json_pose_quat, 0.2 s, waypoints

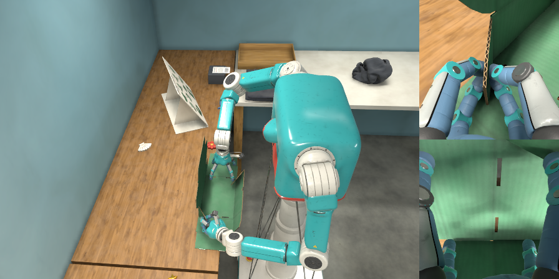R 329 -154 863, 1 0 -100, 73 68 0, 126, tips 0 -73 123, 72 0 123, 0 73 123, -73 0 123. L 390 129 861, 61 -72 -34, -43 -66 62, 0, tips 0 5 121, 9 0 121, 0 -8 122, -7 0 123. Base. Camera 249 984 2102, 9 -74 -67, -100 -8 -4
{"right": {"position": [0.329, -0.154, 0.863], "rotation": [0.004, 0.398, 0.917, 0.000], "gripper": 0.126, "thumb": [0.000, -0.073, 0.123], "index": [0.072, 0.000, 0.123], "middle": [0.000, 0.073, 0.123], "ring": [-0.073, 0.000, 0.123]}, "left": {"position": [0.390, 0.129, 0.861], "rotation": [0.409, 0.816, -0.060, 0.404], "gripper": 0.000, "thumb": [0.000, 0.005, 0.121], "index": [0.009, 0.000, 0.121], "middle": [0.000, -0.008, 0.122], "ring": [-0.007, 0.000, 0.123]}, "base": [0.000, 0.000, 0.000]}

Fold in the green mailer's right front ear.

{"right": {"position": [0.333, -0.162, 0.862], "rotation": [0.002, 0.398, 0.917, 0.000], "thumb": [0.000, -0.072, 0.124], "index": [0.075, 0.000, 0.122], "middle": [0.000, 0.072, 0.123]}, "left": {"position": [0.391, 0.130, 0.845], "rotation": [0.398, 0.826, -0.058, 0.396], "thumb": [0.000, -0.017, 0.103], "index": [-0.023, 0.000, 0.094], "middle": [0.000, 0.024, 0.093], "ring": [0.026, 0.000, 0.091]}}
